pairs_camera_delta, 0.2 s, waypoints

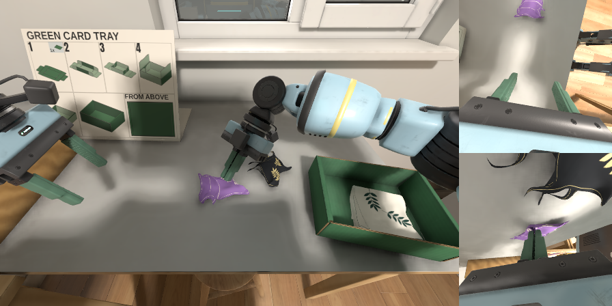R -5 54 429, -47 86 21, 71 51 -49, 2. L -257 45 312, 38 64 66, 1 72 -70, 72. Base. Head 0 46. Camera 1148, 0 -70 -72

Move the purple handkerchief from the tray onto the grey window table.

R: position x=+1 y=-2 z=+0 rotation rx=+0.0 ry=+0.1 rz=+0.0 grip=-2 | L: position x=+0 y=+1 z=+0 rotation rx=+0.0 ry=-0.2 rz=+0.2 | base forward=+0 left=+0 turn_left=+0.0 | head pan=+0.0 tilt=-0.6
